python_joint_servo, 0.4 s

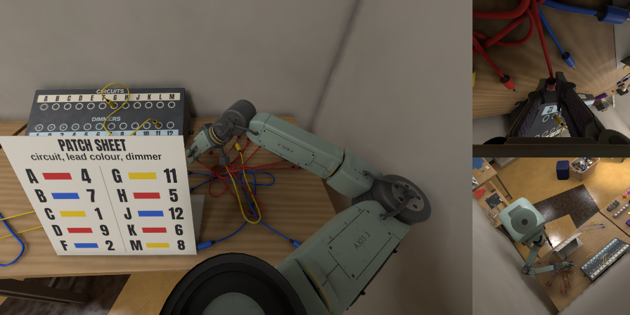R joints 66 86 -79 126 -80 61 -159, 665 126 869, 23 61 -76, -67 66 33, 15. Torso joints 583. Base. Head -2 47. Camera 236 -3 1313, 68 -2 -73, -4 -100 0
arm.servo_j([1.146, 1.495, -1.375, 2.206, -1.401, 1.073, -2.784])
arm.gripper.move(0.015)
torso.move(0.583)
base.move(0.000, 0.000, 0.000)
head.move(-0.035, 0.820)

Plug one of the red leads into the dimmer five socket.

arm.servo_j([1.124, 1.649, -1.186, 2.075, -1.062, 1.332, -2.701])
arm.gripper.move(0.000)
